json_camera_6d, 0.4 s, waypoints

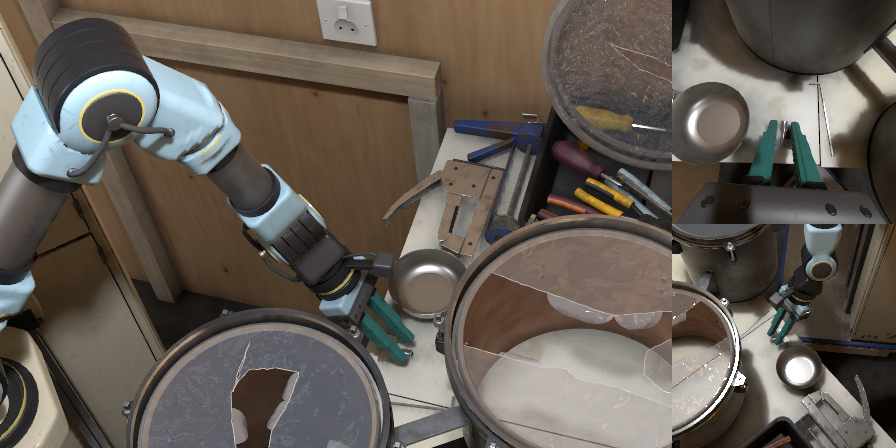R 85 158 1474, 58 63 52, -37 77 -52, 19. Camera 1294, -13 -60 -79
{"arm": {"position": [0.085, 0.158, 1.474], "rotation": [0.728, -0.110, -0.677, -0.368, 0.770, -0.522], "gripper": 0.019}}

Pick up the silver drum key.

{"arm": {"position": [0.088, 0.166, 1.485], "rotation": [0.722, -0.099, -0.684, -0.384, 0.766, -0.516], "gripper": 0.019}}
